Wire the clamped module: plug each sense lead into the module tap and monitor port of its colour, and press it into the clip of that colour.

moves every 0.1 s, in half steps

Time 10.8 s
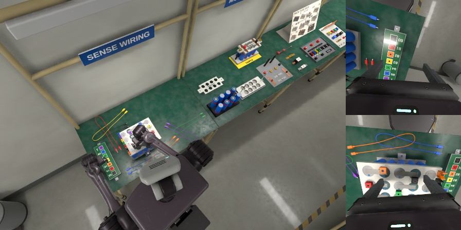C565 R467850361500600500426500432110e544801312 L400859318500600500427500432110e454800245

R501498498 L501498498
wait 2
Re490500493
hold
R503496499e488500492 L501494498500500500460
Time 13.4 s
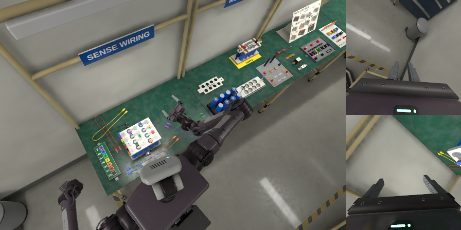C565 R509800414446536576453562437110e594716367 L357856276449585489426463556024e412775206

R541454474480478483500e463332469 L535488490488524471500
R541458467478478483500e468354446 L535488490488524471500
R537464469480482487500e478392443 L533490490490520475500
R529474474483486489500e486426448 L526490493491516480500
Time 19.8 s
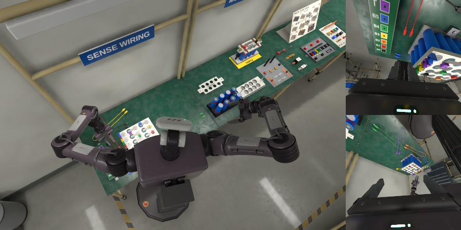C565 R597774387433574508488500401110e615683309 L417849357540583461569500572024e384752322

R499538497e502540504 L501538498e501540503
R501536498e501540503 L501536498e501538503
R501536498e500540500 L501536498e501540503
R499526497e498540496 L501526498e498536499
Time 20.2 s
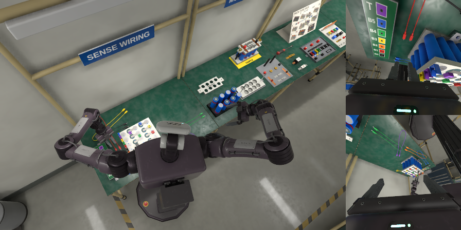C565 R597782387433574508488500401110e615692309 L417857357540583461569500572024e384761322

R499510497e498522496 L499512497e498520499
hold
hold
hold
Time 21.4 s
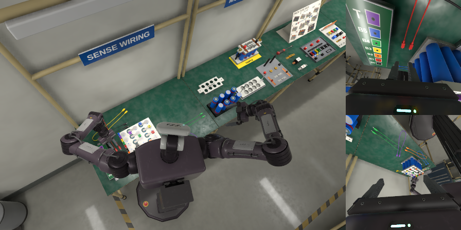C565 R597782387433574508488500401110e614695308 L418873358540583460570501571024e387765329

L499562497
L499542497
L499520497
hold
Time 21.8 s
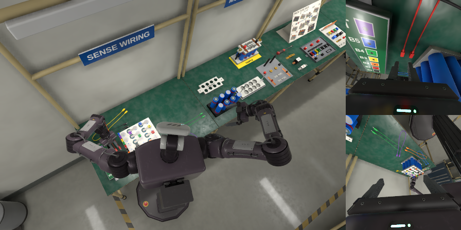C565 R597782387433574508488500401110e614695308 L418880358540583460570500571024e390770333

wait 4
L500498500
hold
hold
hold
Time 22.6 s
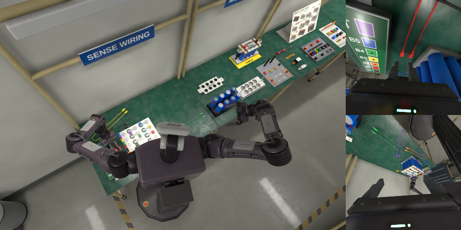C565 R597782387433574508488500401110e614695308 L418880358540583461570500571024e390770333

L498516496
L497532493
L498534492501498498500
L499532494
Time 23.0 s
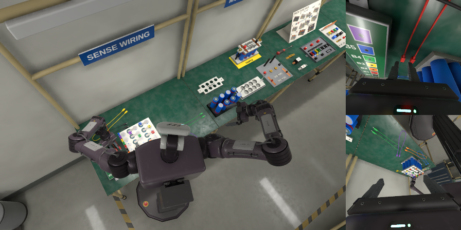C565 R597783387433574508488500401110e614695308 L417886357541583461569500572024e391773334

L498528496
L499520497502500501476
L498510499
hold
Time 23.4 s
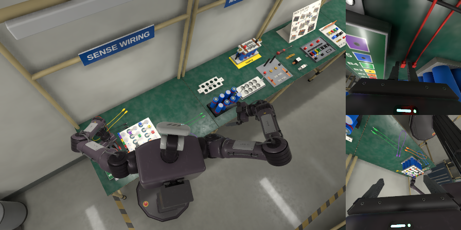C565 R597782387433574508488500401110e614695308 L417890357540583462569499572013e393776335

L501500498
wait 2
L501496498
L497470505501498498500
L490442515504494498500
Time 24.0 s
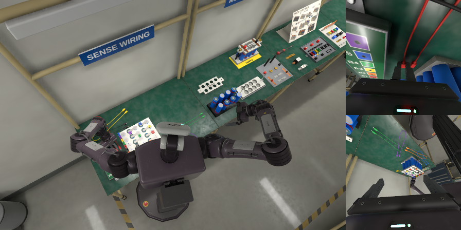C565 R597783387433574508488500401110e614695308 L417888358541583462569499572011e392774334

L474428540511486498500
L461422560518478495500
L459412567521474490500
L462406559522474488500
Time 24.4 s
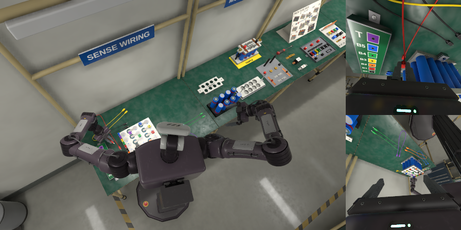C565 R597782387433574508488500401110e614695308 L410871369549585479558487581011e385765326

L465400551520472487500
L466394545520472487500
L467392543519474486500
L467392543518474483500
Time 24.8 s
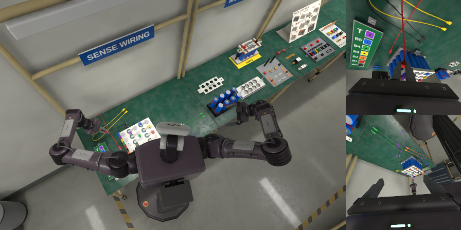C565 R597782387433574508488500401110e614695308 L402848380559581503538470588011e381757314

L472392544519474481500
L477390542519474481500
L487386542517474480500
L499384538517476478500
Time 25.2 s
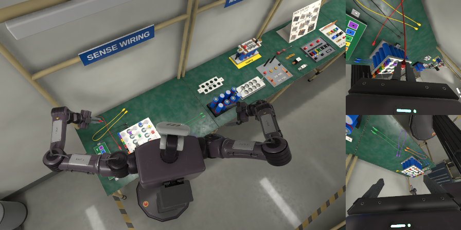C565 R597782387433574508488500401110e614695308 L397824390566570526515454588011e379752305

L514380523518476476500
L524380504517476473500
L532384480518478471500
L536388466518480471500e525474392
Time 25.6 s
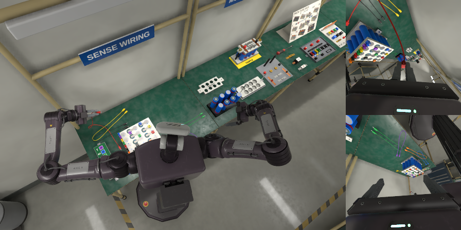C565 R597782387433574508488500401110e614695308 L401798392572552546490443581011e380747287

L539388458516482472500e531484394
L538390456515482469500e538500396
L534392455514484471500
L530390457514488475500
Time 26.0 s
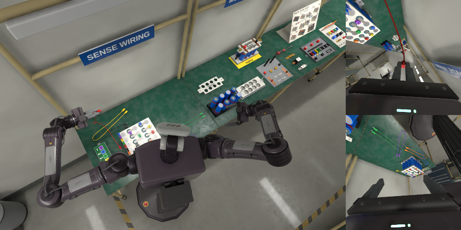C565 R597782386433574508488500401110e614695309 L409774383573531561467438571011e389746264

L526388460510492480500
L523388465507494485500
L521388468e517528478
L520386470502498497500e508528491
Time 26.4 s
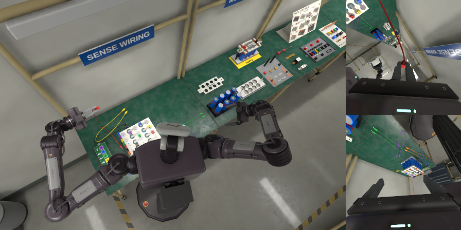C565 R597782387433574508488500401110e614695309 L414750375573520566457439566011e396751254

L518386471502500497500e501520503
L518388471500500496500e493512510
L518386471502500497500
L520386470503500495500
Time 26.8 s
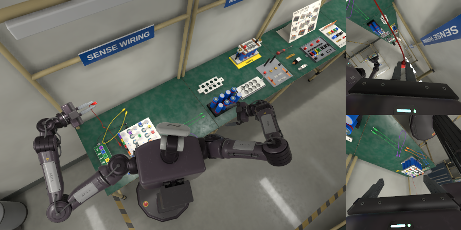C565 R597783387433574508488500401110e614695309 L418725369573518566455439565011e395754256

L518392471
L517400473502498497500
L514420478
L511444483
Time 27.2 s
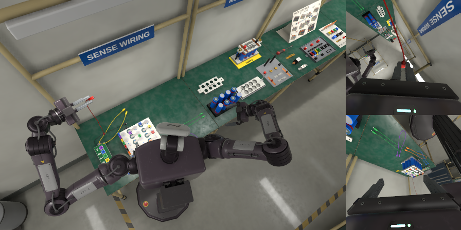C565 R597782387433574508488500401110e614695309 L421704364572515567453439564011e391752262

L505470492501500498500
hold
L499498497
hold
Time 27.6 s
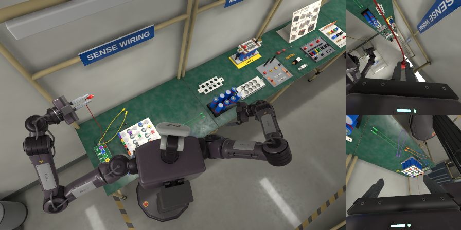C565 R597782387433574508488500401110e614695309 L422700363572515568452440564011e390751263

hold
hold
L502500497
hold
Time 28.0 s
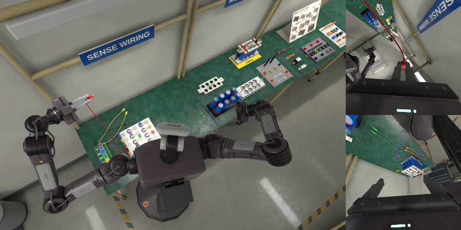C565 R597782387433574508488500401110e614695309 L422700363572515568452440564011e390752263

hold
hold
hold
hold
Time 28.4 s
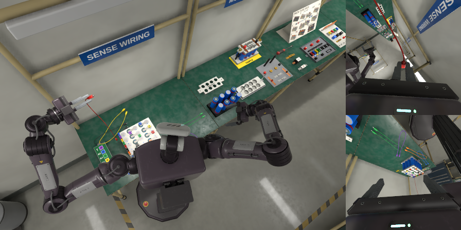C565 R597782387433574508488500401110e614695309 L422700363572515568452440564011e390752263

hold
hold
hold
hold
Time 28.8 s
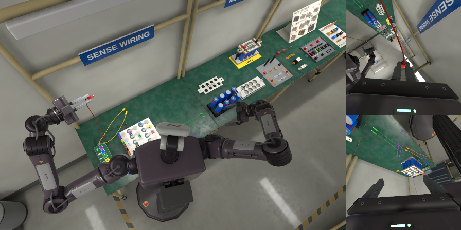C565 R597782387433574508488500401110e614695309 L422700363572515568452440564011e390752263

hold
hold
hold
hold
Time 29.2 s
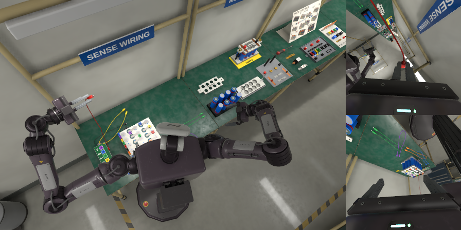C565 R597782387433574508488500401110e614695309 L422700363572515568452440564011e390752263

hold
hold
hold
hold
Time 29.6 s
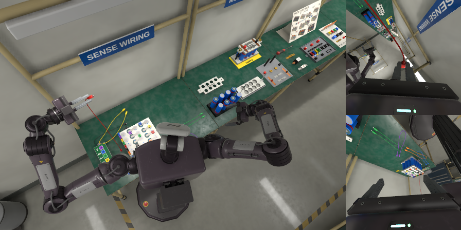C565 R597782387433574508488500401110e614695309 L422700363572515568452440564011e390752263

hold
hold
hold
hold
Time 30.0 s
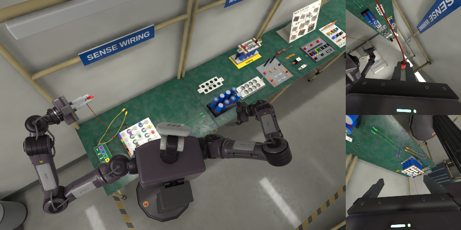C565 R597782387433574508488500401110e614695309 L422700363572515568452440564011e390752263

hold
hold
hold
hold
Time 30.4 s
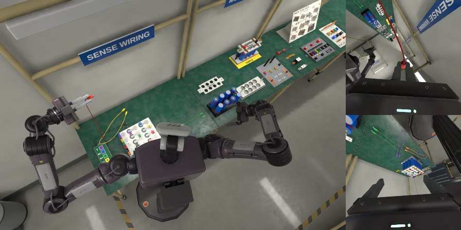C565 R597782387433574508488500401110e614695309 L422700363572515568452440564011e390752263

hold
hold
hold
hold
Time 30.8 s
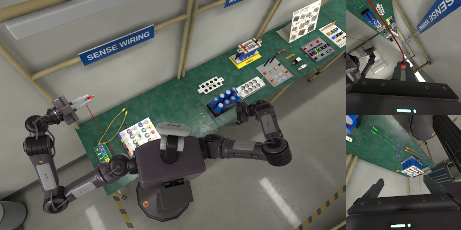C565 R597782387433574508488500401110e614695309 L422700363572515568452440564011e390752263

hold
hold
hold
hold
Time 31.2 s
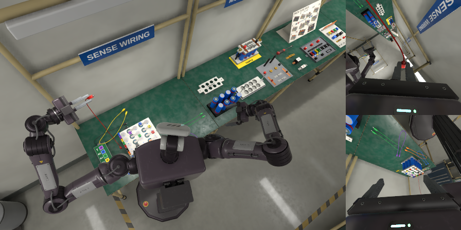C565 R597782387433574508488500401110e614695309 L422700363572515568452440564011e390752263

hold
hold
hold
hold
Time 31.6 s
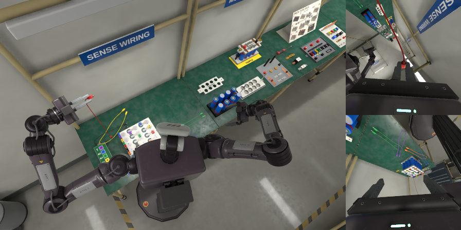C565 R597782387433574508488500401110e614695309 L422700363572515568452440564011e390752263

hold
hold
hold
hold
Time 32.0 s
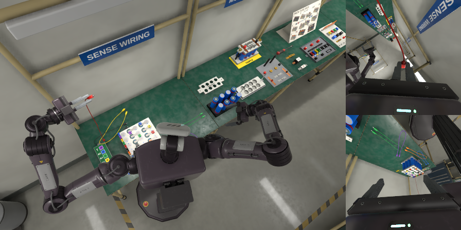C565 R597782387433574508488500401110e614695309 L422700363572515568452440564011e390752263

hold
hold
hold
hold
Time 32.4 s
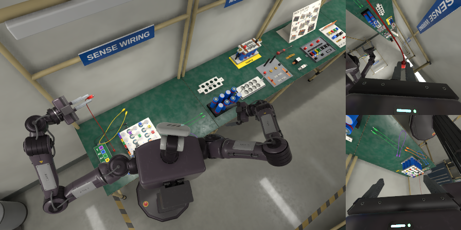C565 R597782387433574508488500401110e614695309 L422700363572515568452440564011e390752263

hold
hold
hold
hold
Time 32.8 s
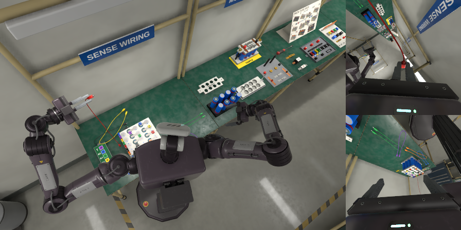C565 R597782387433574508488500401110e614695309 L422700363572515568452440564011e390752263

hold
hold
hold
hold
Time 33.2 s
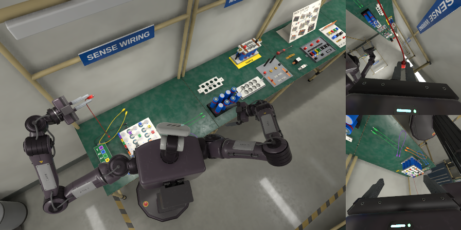C565 R597782387433574508488500401110e614695309 L422700363572515568452440564011e390752263

hold
hold
hold
hold
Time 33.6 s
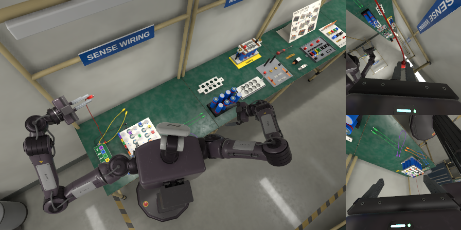C565 R597782387433574508488500401110e614695309 L422700363572515568452440564011e390752263

hold
hold
hold
hold
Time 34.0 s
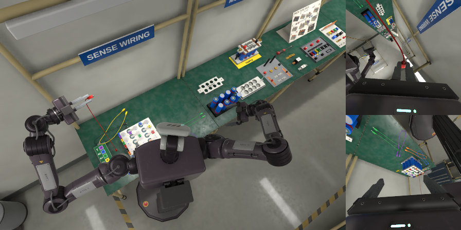C565 R597782387433574508488500401110e614695309 L422700363572515568452440564011e390752263

hold
hold
hold
hold
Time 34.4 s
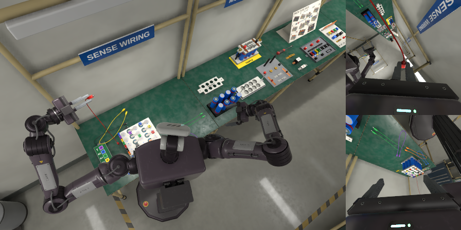C565 R597782387433574508488500401110e614695309 L422700363572515568452440564011e390752263

hold
hold
hold
hold
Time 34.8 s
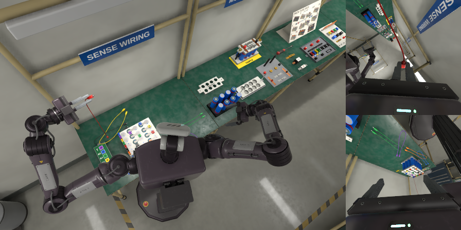C565 R597782387433574508488500401110e614695309 L422700363572515568452440564011e390752263

hold
hold
hold
hold
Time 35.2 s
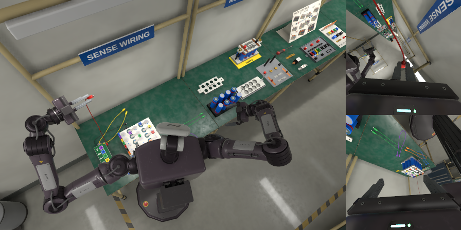C565 R597782387433574508488500401110e614695309 L422700363572515568452440564011e390752263

hold
hold
hold
hold
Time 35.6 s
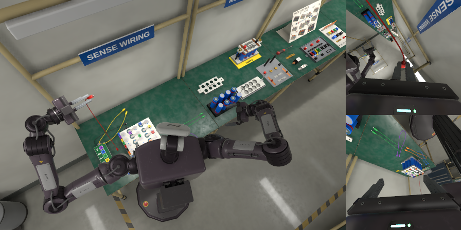C565 R597782387433574508488500401110e614695309 L422700363572515568452440564011e390752263

hold
hold
hold
hold
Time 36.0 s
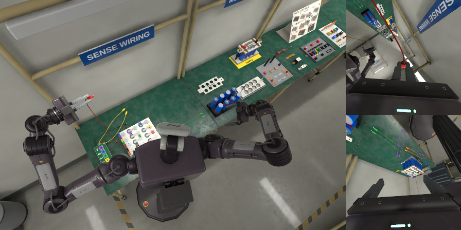C565 R597782387433574508488500401110e614695309 L422700363572515568452440564011e390752263

hold
hold
hold
hold
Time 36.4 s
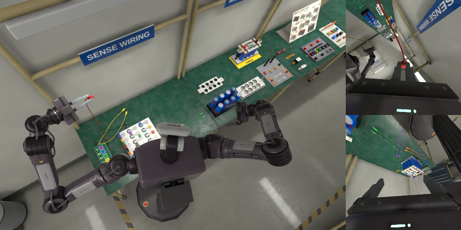C565 R597782387433574508488500401110e614695309 L422700363572515568452440564011e390752263

hold
hold
hold
hold
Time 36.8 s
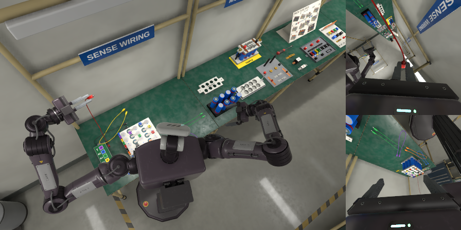C565 R597782387433574508488500401110e614695309 L422700363572515568452440564011e390752263

hold
hold
hold
hold
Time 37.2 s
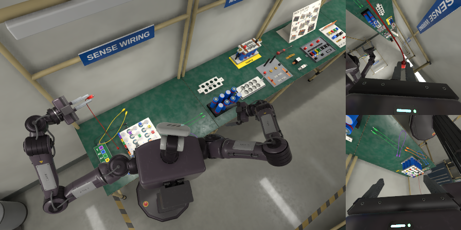C565 R597782387433574508488500401110e614695309 L422700363572515568452440564011e390752263

hold
hold
hold
hold
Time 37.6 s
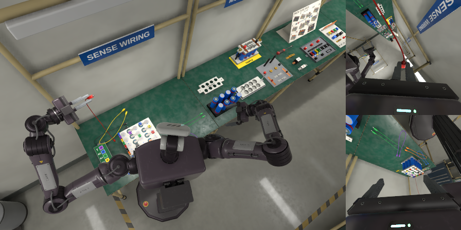C565 R597782387433574508488500401110e614695309 L422700363572515568452440564011e390752263

hold
hold
hold
hold
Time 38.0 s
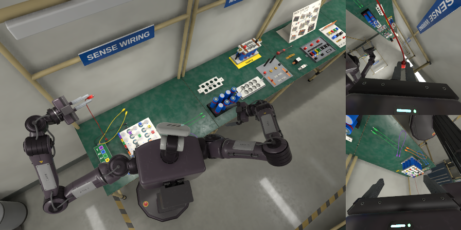C565 R597782387433574508488500401110e614695309 L422700363572515568452440564011e390752263

hold
hold
hold
hold
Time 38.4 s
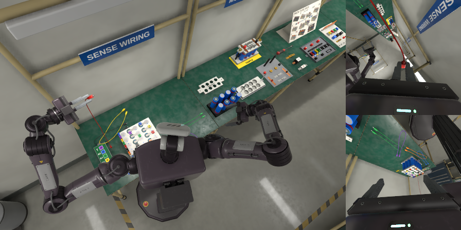C565 R597782387433574508488500401110e614695309 L422700363572515568452440564011e390752263

hold
hold
hold
hold
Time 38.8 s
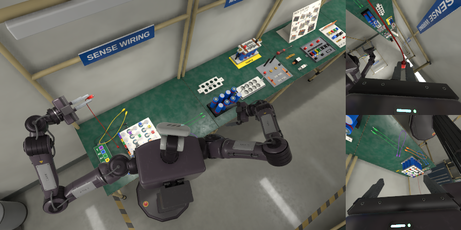C565 R597782387433574508488500401110e614695309 L422700363572515568452440564011e390752263

hold
hold
hold
hold
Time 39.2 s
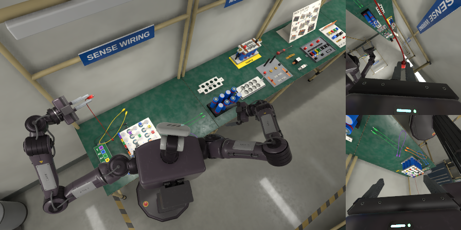C565 R597782387433574508488500401110e614695309 L422700363572515568452440564011e390752263

hold
hold
hold
hold
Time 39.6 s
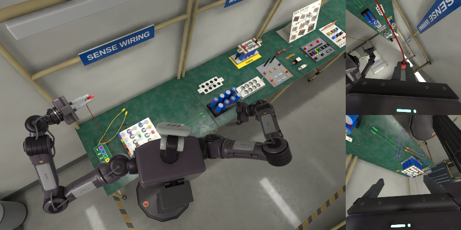C565 R597782387433574508488500401110e614695309 L422700363572515568452440564011e390752263

hold
hold
hold
hold
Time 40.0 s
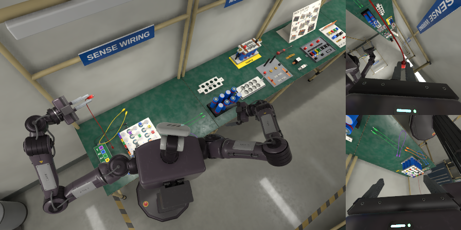C565 R597782387433574508488500401110e614695309 L422700363572515568452440564011e390752263

hold
hold
hold
hold
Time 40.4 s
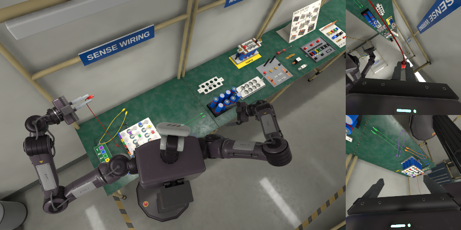C565 R597782387433574508488500401110e614695309 L422700363572515568452440564011e390752263

hold
hold
hold
hold
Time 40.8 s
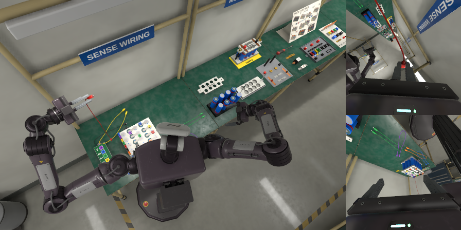C565 R597782387433574508488500401110e614695309 L422700363572515568452440564011e390752263

hold
hold
hold
hold
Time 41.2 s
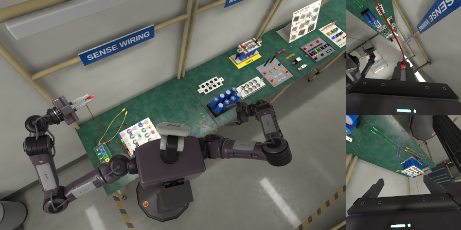C565 R597782387433574508488500401110e614695309 L422700363572515568452440564011e390752263

hold
hold
hold
hold
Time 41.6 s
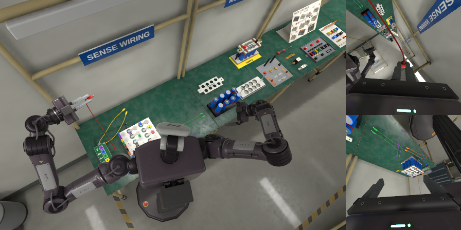C565 R597782387433574508488500401110e614695309 L422700363572515568452440564011e390752263

hold
hold
hold
hold
